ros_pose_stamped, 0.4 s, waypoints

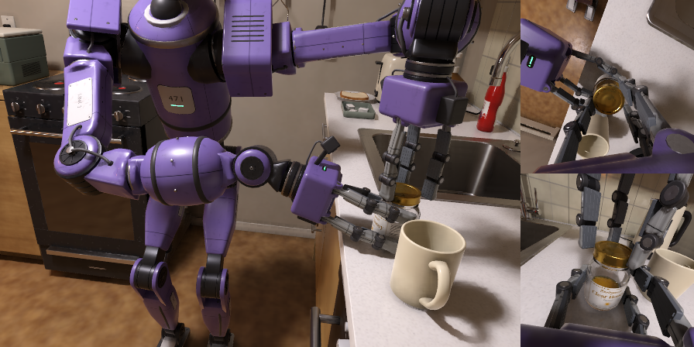R 459 498 46, 14 96 -23, 99 -14 0, 67. L 461 500 112, 1 0 -100, -60 80 -1, 52. Camera 1029 332 366, -90 -10 -42, -13 99 5
right_pose: {position: {x: 0.4589, y: 0.4978, z: 0.0462}, orientation: {x: -0.590, y: -0.514, z: -0.470, w: 0.407}}
right_gripper: {position: 0.0674}
left_pose: {position: {x: 0.4609, y: 0.5001, z: 0.1115}, orientation: {x: -0.317, y: 0.948, z: -0.002, w: 0.005}}
left_gripper: {position: 0.0524}

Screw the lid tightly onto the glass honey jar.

right_pose: {position: {x: 0.4584, y: 0.4984, z: 0.0452}, orientation: {x: -0.586, y: -0.519, z: -0.467, w: 0.411}}
right_gripper: {position: 0.0895}
left_pose: {position: {x: 0.4613, y: 0.5003, z: 0.1115}, orientation: {x: -0.316, y: 0.949, z: -0.002, w: 0.005}}
left_gripper: {position: 0.0695}
